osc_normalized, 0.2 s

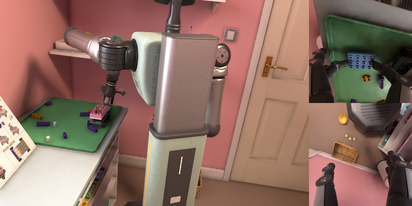R 348 -158 7, 0 0 -100, 0 100 0, 126, tips 0 -75 145, 23 74 147, 0 74 147, -23 74 147. L 511 180 28, 6 16 -99, -94 34 0, 52, tips 0 36 133, 23 -86 141, 0 -34 135, -23 -87 140. Base. Camera -959 452 716, 85 -34 -39, -33 -94 9

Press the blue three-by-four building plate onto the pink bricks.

[0.000, 0.000, 0.000, 0.000, 0.000, 0.000, -1.00, 0.000, 0.000, 0.000, 0.000, 0.000, 0.000, 0.000, 0.000, 0.000, 0.000, 0.000, 0.000, 0.001, -0.001, 0.051, 0.000, 0.000, 0.000, 0.42, 0.000, 0.000, 0.000, 0.000, 0.018, 0.007, 0.000, 0.000, 0.000, 0.000, 0.011, 0.009, 0.000, 0.000, 0.000]
